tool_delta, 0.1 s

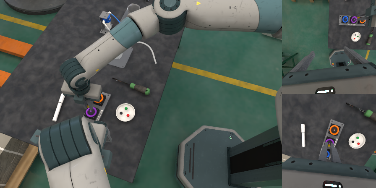R -219 754 322, -8 100 2, 98 8 -15, 13. L -107 558 65, 0 100 0, 15 0 99, 128. Camera 846, 0 89 45, 100 0 0

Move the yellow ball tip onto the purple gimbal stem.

R495500511500500500487 L500501500500500500500
